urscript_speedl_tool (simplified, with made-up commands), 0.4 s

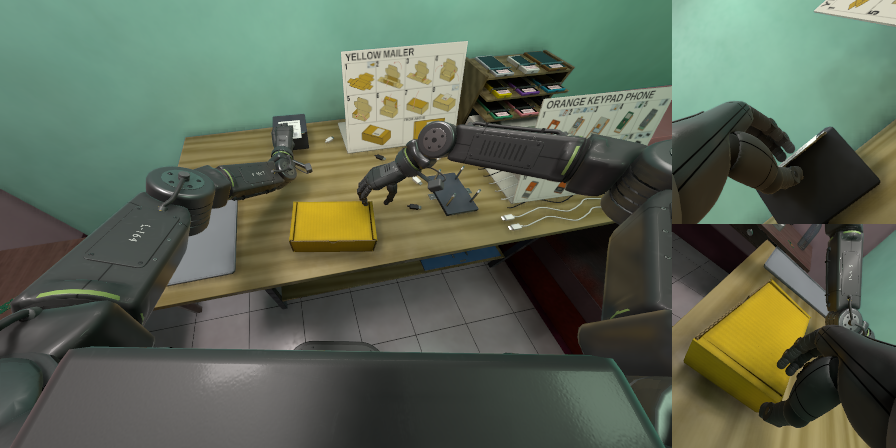R 103 455 361, -1 100 0, -100 -1 0, 40, tips 13 13 105, 18 65 105, 4 66 106, -11 66 102, -23 68 92. L -154 480 660, -4 58 82, 3 82 -58, 14, tips 13 -26 105, 18 -53 105, 4 -52 106, -10 -54 102, -24 -56 92. Base. Head 1 57. Camera 556, 0 84 54, 100 0 0

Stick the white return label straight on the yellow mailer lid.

right: speedl(in_tool([0.000, 0.000, 0.000, 0.00, 0.00, 0.00]), a=5)
right: rq_move(127)
right: set_thumb([0.000, 0.000, 0.000])
right: set_index([0.000, 0.000, 0.000])
right: set_middle([0.000, 0.000, 0.000])
right: set_ring([0.000, 0.000, 0.000])
right: set_little([0.000, 0.000, 0.000])
left: speedl(in_tool([0.000, 0.000, 0.000, 0.00, 0.00, 0.00]), a=5)
left: rq_move(255)
left: set_thumb([0.000, -0.018, 0.000])
left: set_index([0.000, 0.018, 0.001])
left: set_middle([0.000, 0.008, -0.001])
left: set_ring([0.000, 0.019, 0.000])
left: set_little([0.000, 0.019, 0.000])
set_base([0.000, 0.000, 0.000])
set_head([0.00, 0.00])
